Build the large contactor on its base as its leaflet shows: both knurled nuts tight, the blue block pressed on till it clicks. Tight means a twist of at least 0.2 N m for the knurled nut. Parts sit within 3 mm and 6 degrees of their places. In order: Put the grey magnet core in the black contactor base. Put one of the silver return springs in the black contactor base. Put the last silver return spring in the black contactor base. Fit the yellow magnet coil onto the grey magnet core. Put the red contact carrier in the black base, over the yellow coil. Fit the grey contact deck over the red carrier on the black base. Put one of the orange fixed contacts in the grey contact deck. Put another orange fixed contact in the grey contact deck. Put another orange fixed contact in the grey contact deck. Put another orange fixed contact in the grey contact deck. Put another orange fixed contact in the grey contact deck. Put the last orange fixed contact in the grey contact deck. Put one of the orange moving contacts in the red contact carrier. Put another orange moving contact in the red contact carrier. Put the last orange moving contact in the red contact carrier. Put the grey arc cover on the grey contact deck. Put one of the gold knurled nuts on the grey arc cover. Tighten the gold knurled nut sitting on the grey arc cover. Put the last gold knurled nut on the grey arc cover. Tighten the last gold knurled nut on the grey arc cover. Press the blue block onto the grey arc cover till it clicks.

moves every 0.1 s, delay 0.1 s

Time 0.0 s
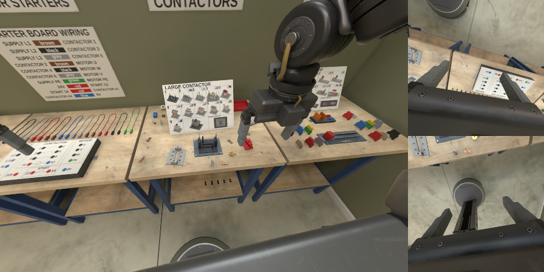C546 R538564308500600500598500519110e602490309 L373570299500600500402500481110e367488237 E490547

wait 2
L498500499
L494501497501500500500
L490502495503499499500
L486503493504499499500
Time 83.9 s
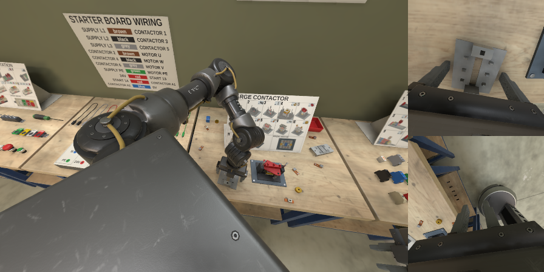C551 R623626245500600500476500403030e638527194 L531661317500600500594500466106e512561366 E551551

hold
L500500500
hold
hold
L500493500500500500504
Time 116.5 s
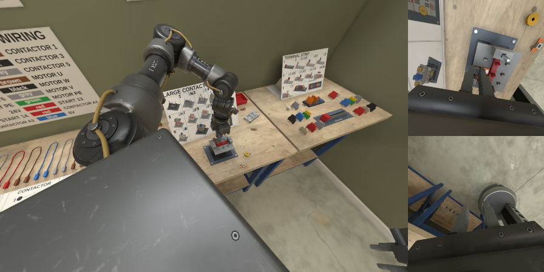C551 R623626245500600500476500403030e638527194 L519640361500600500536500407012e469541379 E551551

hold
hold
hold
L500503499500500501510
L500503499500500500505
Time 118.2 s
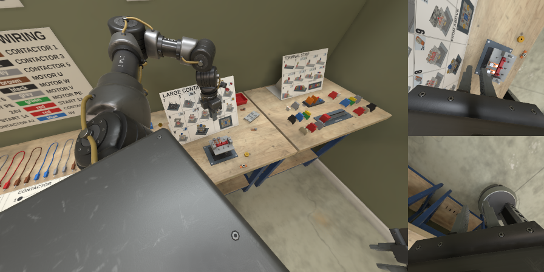C551 R623626245500600500476500403030e639527194 L511617377519598499548490413017e439535375 E551551

L482462538501491488500
L482461539502491488500
L480463540503492488500
L479465541503492488500
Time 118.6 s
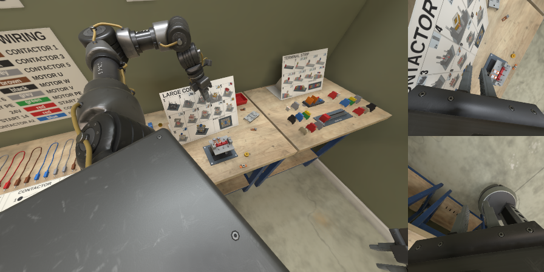C551 R623626245500600500476500403030e638527194 L503601393536593504557482420017e421539369 E551551

L476473543502491490500
L473484546501490493500
L469499545500490496500
L465515541497489500500
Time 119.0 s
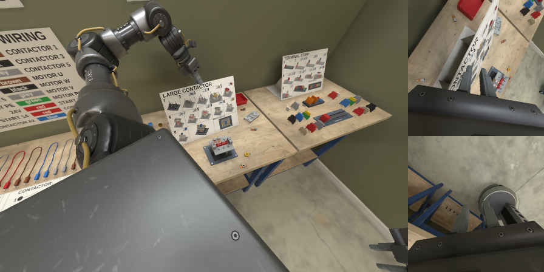C551 R623626245500600500476500403030e639527194 L491589413549586513564474428017e413543365 E551551

L464529531494490505500
L465540520491491509500
L466548511489492512500
L467551505489492513500e517497508
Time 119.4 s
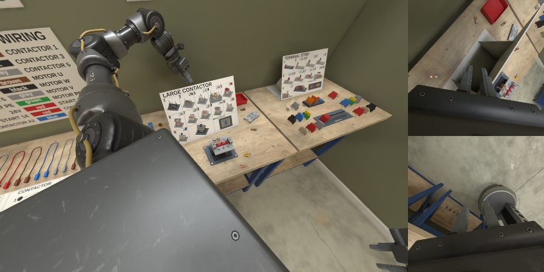C551 R623626245500600500476500403030e639527194 L478599424543589511574472438017e415544366 E551551

L467551502490493514500e517498509
L467549500492494514500e519501509
L466551497493494515500e519504508
L467550496495495516500e517509509
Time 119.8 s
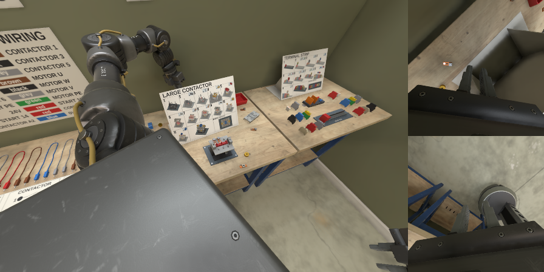C551 R623626245500600500476500403030e638527194 L463623425523597499585480451017e424544371 E551551

L469549495496497516500e519514509
L471550492497498516500e518516508
L477545493498499512500e514520506
L487535496499499507500
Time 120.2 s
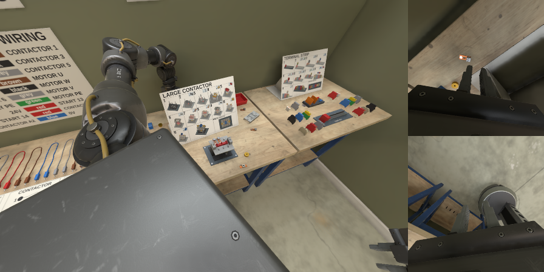C551 R623626245500600500476500403030e638527194 L450644422501600494590497456017e431550374 E551551

L495523498
hold
hold
hold
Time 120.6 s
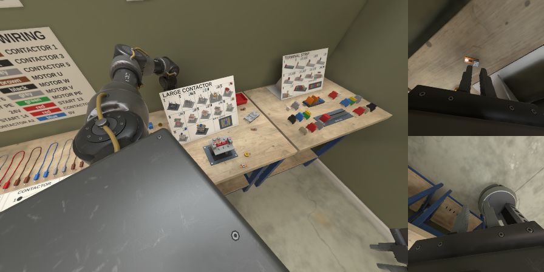C551 R623626245500600500476500403030e638527194 L448652421497600493590500456017e433553374 E551551

hold
L500509501501501500508
L500517502
L500519502
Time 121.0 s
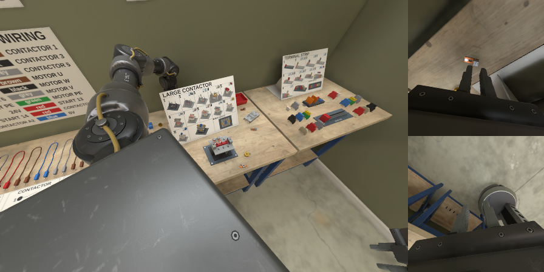C551 R623626245500600500476500403030e638527194 L448653422497600494590500456017e433554375 E551551

L500514501
L500507500
L500502500
hold
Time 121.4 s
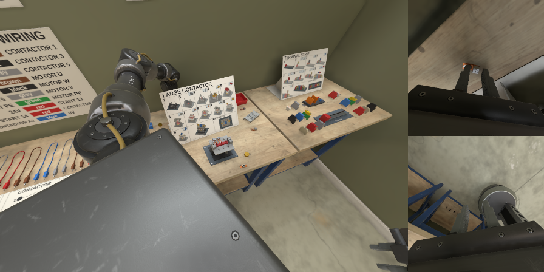C551 R623626245500600500476500403030e638527194 L448659422497600494590500455025e436557375 E551551

hold
hold
L500499500500500500484
hold
hold
